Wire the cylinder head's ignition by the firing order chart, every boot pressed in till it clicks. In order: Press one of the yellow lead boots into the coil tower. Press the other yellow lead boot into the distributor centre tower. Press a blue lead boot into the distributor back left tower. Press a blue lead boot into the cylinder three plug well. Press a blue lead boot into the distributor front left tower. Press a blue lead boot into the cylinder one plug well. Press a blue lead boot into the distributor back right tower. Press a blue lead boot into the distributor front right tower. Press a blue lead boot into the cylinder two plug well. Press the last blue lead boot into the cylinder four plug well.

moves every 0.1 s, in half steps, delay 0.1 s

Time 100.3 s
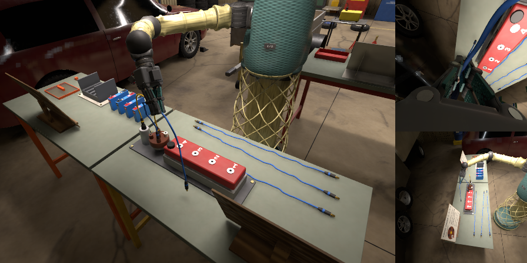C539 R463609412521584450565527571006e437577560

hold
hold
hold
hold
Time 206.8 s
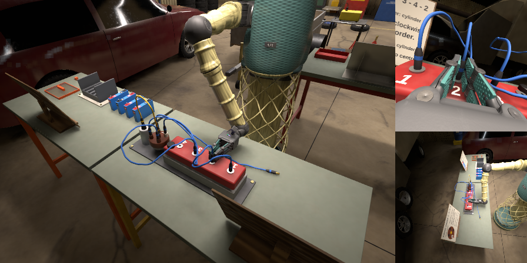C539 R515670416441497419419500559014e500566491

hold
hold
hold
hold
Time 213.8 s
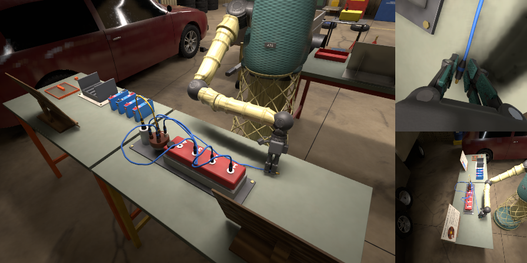C539 R580700421487595471539532586024e497648518

hold
hold
R498500498500500500476
hold
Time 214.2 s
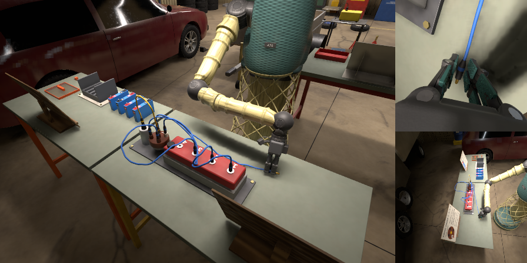C539 R580700421486595471539532586024e497648518

hold
hold
R502494500
R502484500
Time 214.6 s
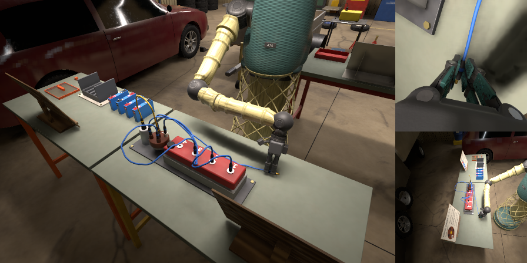C539 R579700421486595471539532586014e497648518

R500474500
R500468500
R500466500
R500466500
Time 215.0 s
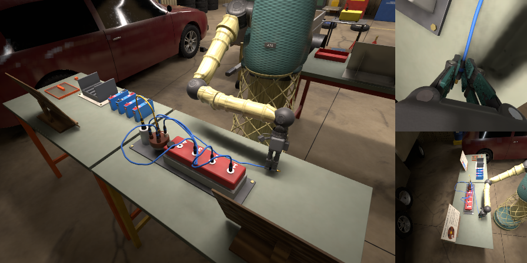C539 R579694421487595470539533586014e496646517

R500472500
hold
hold
hold
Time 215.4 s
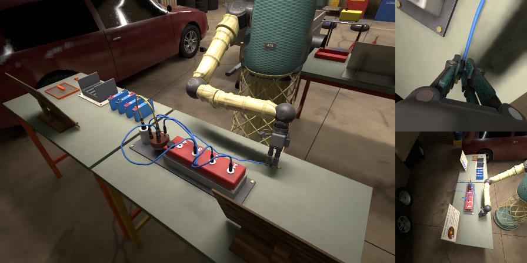C539 R579689421486595471539532586014e496644516

hold
R500488502500498504500
R496476503499496508500
R485462508500494516500
R474454515503492523500
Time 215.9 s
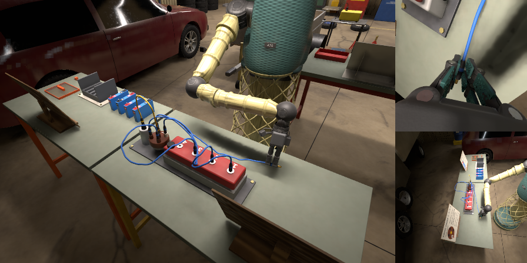C539 R579687421484594470537534586014e495642515

R461444521503490529500
R450446528502488534500
R439452535502488536500
R433460538504488537500
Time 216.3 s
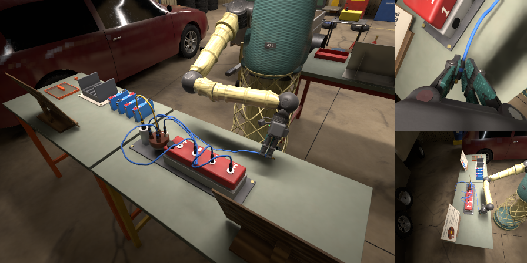C539 R571676426468589468522540589014e490632512

R431468540504488537500
R428476542504488537500
R426482543504486537500
R424484543501486538500
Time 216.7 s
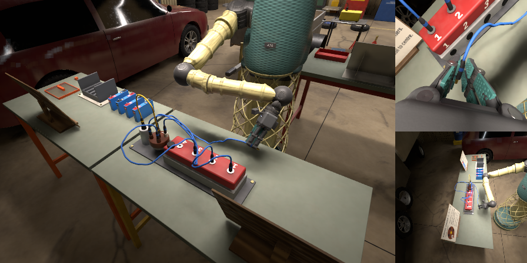C539 R556669434448578465502542591014e481621513

R424486543501488538500
R426490543502488536500
R426492543502488536500
R424492543502488536500e462440517
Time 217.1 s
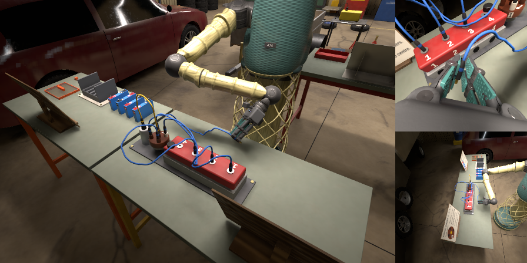C539 R539666444433562459481539590014e471611518

R426494543504488537500e469420506
R426494541504488537500e476406499
R425496539502488536500e484408496
R423496539502488534500e490412497
